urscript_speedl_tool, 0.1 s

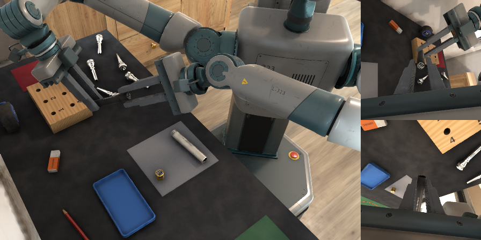R -206 628 601, 48 87 -10, 22 0 98, 19. L -117 583 581, -85 49 20, -35 -80 49, 26. Camera 738, 2 75 66, 100 -2 0

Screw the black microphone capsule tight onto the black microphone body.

speedl(in_tool([0.000, 0.000, 0.000, 0.00, 0.00, 0.00]), a=5) # right
rq_move(255) # right
speedl(in_tool([-0.003, -0.001, -0.002, 0.00, 0.00, 0.00]), a=5) # left
rq_move(209) # left
